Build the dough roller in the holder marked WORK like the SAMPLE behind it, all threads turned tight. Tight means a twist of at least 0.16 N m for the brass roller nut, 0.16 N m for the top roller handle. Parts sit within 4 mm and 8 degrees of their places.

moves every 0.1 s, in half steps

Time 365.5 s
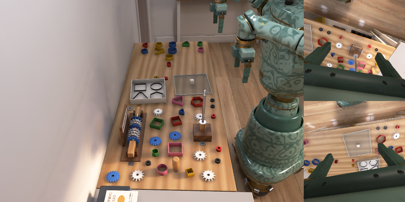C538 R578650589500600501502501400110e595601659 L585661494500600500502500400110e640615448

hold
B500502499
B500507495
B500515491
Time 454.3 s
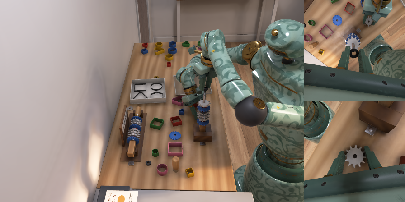C538 R552733513534584457421500439048e568697599 L546668483493599512585500552021e570641413

R502504500500500500495 L500510502
L500518502
R502504500500500500495 L500524502
L499524504
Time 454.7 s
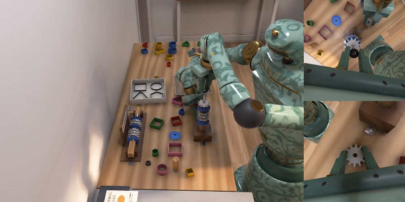C538 R552733513533584457421500439040e568697599 L546672484493599512585500552021e569644413

R502504498500500500490 L499522504
R502504498500500500490 L500522502
L500522498507500504500
L503520497522500513500e494566464
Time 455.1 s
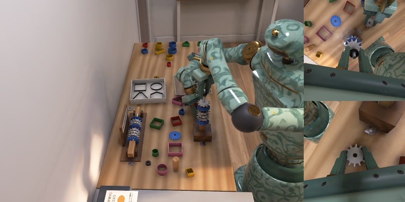C538 R552733513533584457421500439039e568697599 L545677484492599514585500552021e568649412

L503520495527500516500e497576458
L501524496522500513500
L502520498513500507500
L502516500
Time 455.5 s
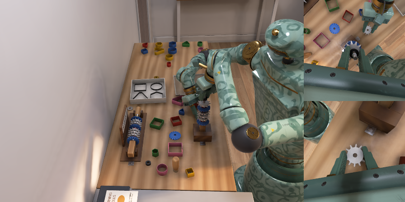C538 R552733512534584457421500438039e568697599 L546682483483594529585500552021e568662405

L500516500
L500518500
L500516500500500500516
L502508500
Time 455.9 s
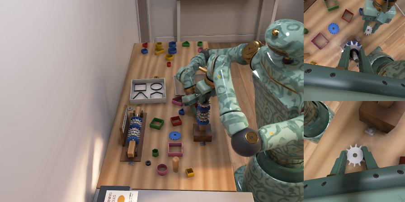C538 R552733512533584457421500439039e568697599 L546685483483594529585500552033e568666405

L502504500
hold
hold
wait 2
R502482500 L509494486
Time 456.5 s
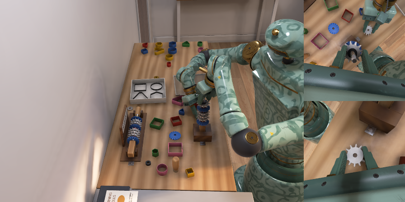C538 R552733512533584457421500439039e568697599 L546685483482594529585500552037e568666404

R502458500502502500500 L517486469
R502428502502506502500e491482502 L518478449502496500500
R503410507503514503500 L510480437502492502500
R502396511506522501500 L474506445503484503500
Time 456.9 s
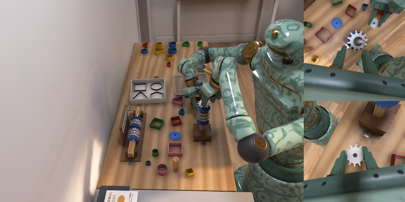C538 R552720513530585456418499443039e567693600 L549682474481594529584500555037e571663395

R500390510506530501500 L437538459505476503500
R497388505505534503500 L417556467507472504500
R499388496507534504500 L415558468507472506500
R499390479508536502500 L415556468505472507500e507568504
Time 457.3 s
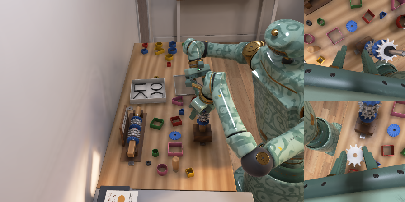C538 R551696514517588455407499464039e562683599 L533692466473592529572499569037e574675391

R498394465508538502500 L415556468505470507500
R497404450508538500500 L414558470506470508500
R496412436508536500500 L415558468506472510500
R496426427508534502500 L415558466504472509500
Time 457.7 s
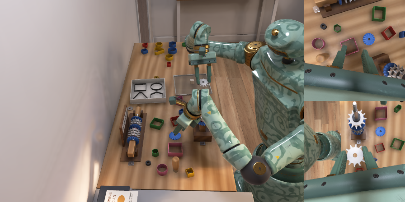C538 R550676504504591459400500491039e548670584 L515705459463589526556499583037e575688394

R496438427506530501500 L413556468504470509500
R497456440504522501500 L412556470504470509500
R499472459502514500500e484472445 L417556469504472509500
R501486480500508500500 L423552470502474511500
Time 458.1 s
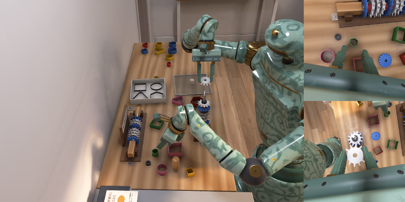C538 R549666492497593463400500508039e542659569 L497717451454587520538499592037e575695399

R500494492 L430544474502476511500
L447534482501480506500
L464522488501486504500
L481510494
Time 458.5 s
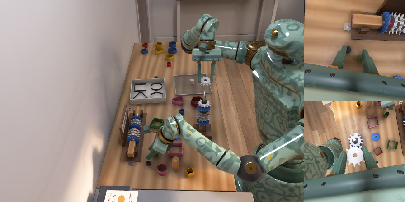C538 R549665491496593462400500509039e542659567 L486725447448585513525500597037e574696404

L494502499
hold
L500498500500500502500
hold
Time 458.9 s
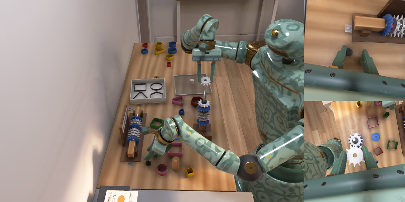C538 R549665491496592462400500509039e542659567 L485726446447584513524500597037e574697404

hold
L499498494
L495498487
L494498482
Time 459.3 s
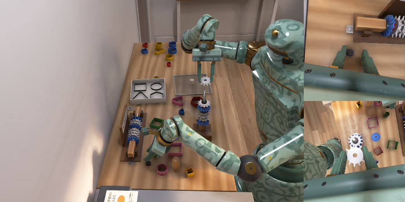C538 R549665491496592462400500509039e542659567 L484726445447584513524500597037e574696403

L495498485
L498498491
hold
hold
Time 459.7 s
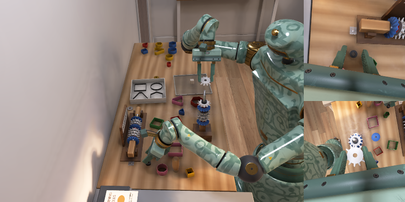C538 R549665491496593462400500509039e542659567 L483726443447584513524500597037e574696403

R498498491 L502514502
R494498480 L503530503
R495500468 L503538503502500502500
R496502462 L502534502
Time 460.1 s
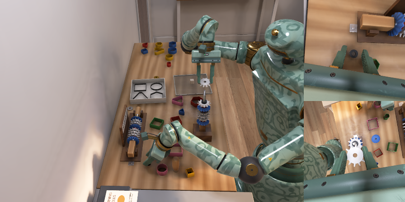C538 R548665487497593462400500509039e541658564 L484731443447584513524500597037e575699403

R498504465 L502522500
R498506471 L502510500
R500508484 L502504500
R500510492 L500502500
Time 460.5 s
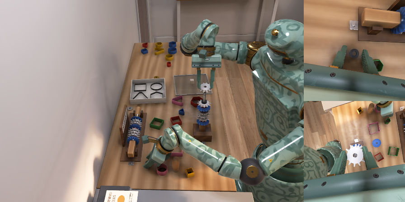C538 R548667481496593462400500509039e540659559 L484734443446583514524500597037e576700403

R500516498
R500522498 L500500500500500500463
R500524498
R501522496
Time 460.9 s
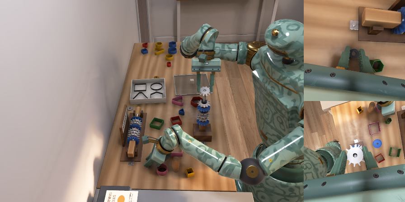C538 R547671480496592462400500509039e539662559 L484734443446583513524500597020e576700403

R501522496 L502500500
R502522500498500500500
R501522504485502501500
R501522506473500502500
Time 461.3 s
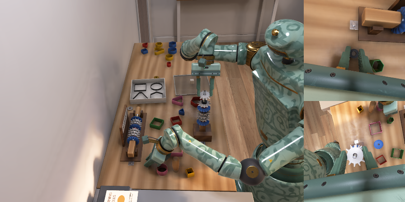C538 R547676480496591458400500510039e540668561 L484734443446583514524500597020e576700403

R501522506473500502500
R501520504481500502500e514558522
R502518502
R502514500
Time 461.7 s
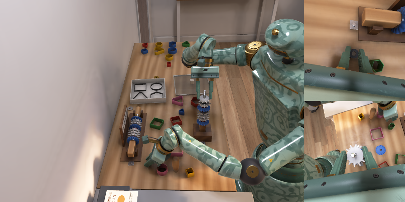C538 R547680481495584445400500509039e542680567 L484734443446583514524500597020e576700403

R502510500
R502506500500500500532
hold
R500502500
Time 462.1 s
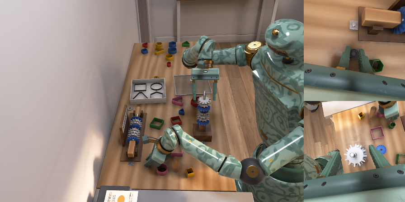C538 R548682481495584445400500509071e543681567 L484734443446583513524500597020e576700403

hold
hold
hold
R504490517 L502482500
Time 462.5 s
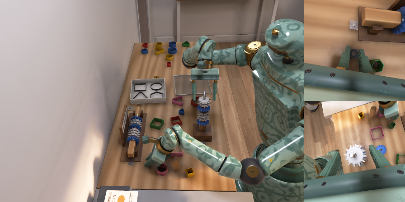C538 R547682481495584446400500509071e543681567 L484734443446583513524500597020e576700403

R506478538 L506460501
R504470562 L519436508500502498500
R500470580498500502474 L535426516499506496500
R489486594e540508585 L556424525497512495500
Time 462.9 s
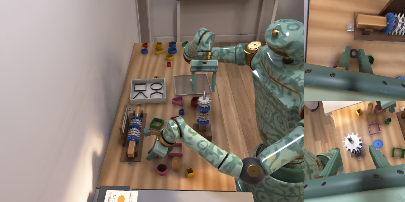C538 R548677493494583445400500510056e546679578 L487723445447584514526500597020e575696401

R475504601496498501500 L573428531497516495500
R468514604496498501500 L583430533497516493500
R466516603496498501500 L584430536498516491500
R466518605496498499500 L583430533498516491500
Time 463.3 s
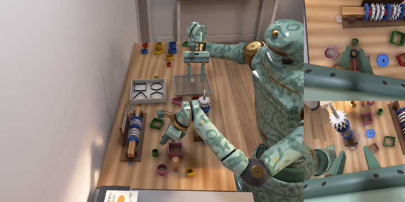C538 R541679514495581442400500508045e561682598 L503708452452586518536500593020e576691395

R464518603496498499500e585500577 L581432533497518493500
R464518603496498501500e582492564 L583430533495518493500
R465518601496498501500 L585430534495516493500
R468516597496498501500 L583430533496516491500
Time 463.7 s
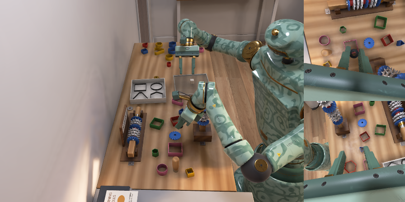C538 R534683536496578438400500507045e578681612 L520693459458588522547501588020e574680392

R470514586496498501500 L583432533496516491500
R477512566 L583430533495516493500e493426503
R485510548498500502500 L583430533495516493500
R492504525 L583430533497516493500
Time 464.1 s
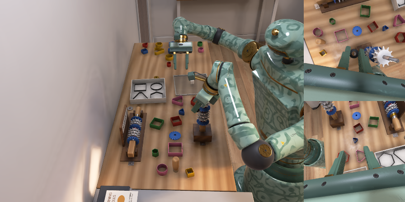C538 R529686551496576435400500506045e588674618 L537679466464590524557501582020e573664392

L580432535497518493500
L569442540495518493500
L551454544495518493500
L521478542497514495500
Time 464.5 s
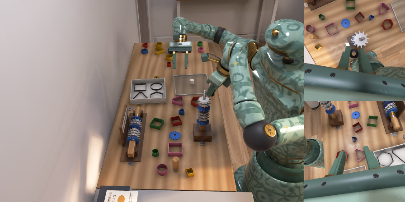C538 R528686552496576435400500506045e588674618 L551667474472593525567500575020e573649397

L495502532498510498500
L490508518
hold
hold
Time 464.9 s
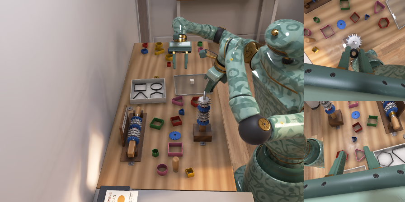C538 R528686552496576435400500506045e588674618 L550667479474593525570500572020e571649401

hold
L494500507
L489500514
R502500500 L486500517
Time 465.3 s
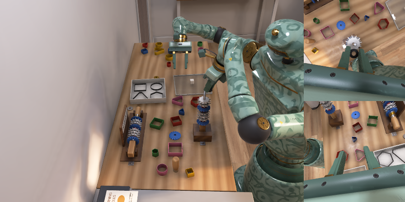C538 R528686552496576436400500506045e588674618 L548667480474593526570500572020e570649403

L486502517
L486502515
L489504514
L494506509
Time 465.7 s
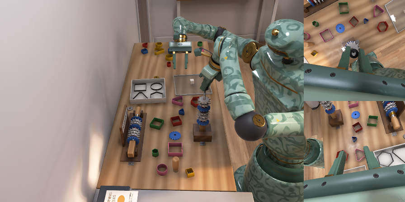C538 R528686552496576436400500506045e589674618 L545668483474593525570500572020e569650407

L497508503
L500514500
L500520500
L500522502
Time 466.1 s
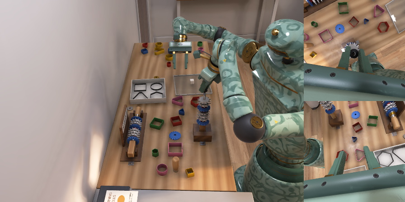C538 R528686552496576435400500506045e589674618 L545671484474593526570500572020e568652407

L497522503e495524505
L500522502e495526505
L500522500502500502500
L502520498512500511500
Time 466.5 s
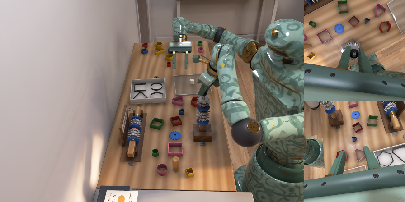C538 R528686552496576435400500506045e589674618 L544676484473593526570500572020e567658407

L505518497520500521500
L503520495520500521500
L503520497515500514500
L502512500
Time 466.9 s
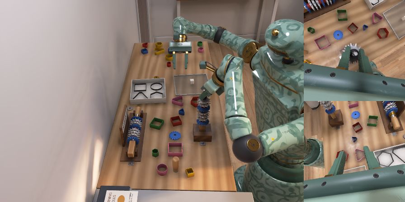C538 R528686552496576435400500506045e589674618 L545680484462584538570500572020e569670402

L502506500502500502517
L500504500
L500506500
hold
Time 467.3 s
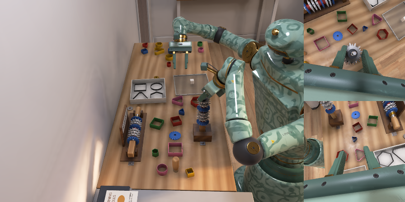C538 R528686552496576435400500506045e589674618 L545681484460583538570500572037e569672401

hold
hold
hold
L513496489
L524486475
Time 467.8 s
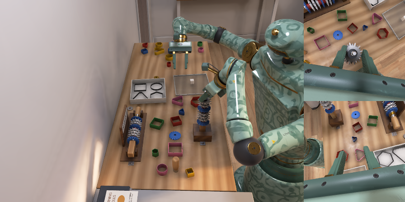C538 R528686552496576435400500506045e589674618 L547680482460584538570500572037e569671400

L533476456
L533474444498502498533
L505496431497506497500
L469524427495508495500e527548453
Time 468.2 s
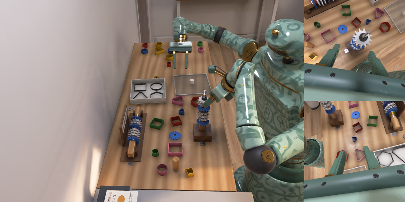C538 R528686552496576435400499506045e589674618 L549678470462584538572501570070e574669390

L446546432495508493500
L439556445493510494500
L438564465493510494500
L438572486491510494500
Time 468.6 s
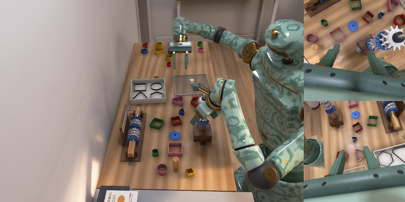C538 R528686552496576436400500506045e589674618 L537691460470588537576499564070e578683386

L440576511491510494500
L447578533493510496500
L457574552493510496500e484552570
L463570561493510496500
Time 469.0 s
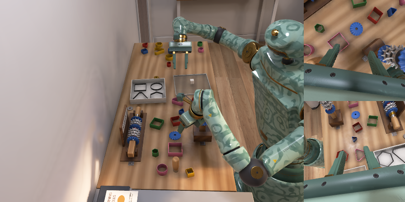C538 R528686552496576436400500506045e588674618 L526707467477591533581499558070e575694397

L466566568494508499500
L468564571494506499500
L470558567494506499500
L474550560496506499500
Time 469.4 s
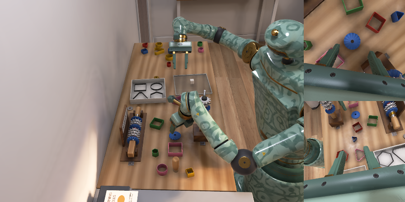C538 R528686552496576436400500506045e588674618 L519721480481593530585499553070e573700413

L482538545496504499500
L487526532498502502500
L494512519500502502500
L498504508
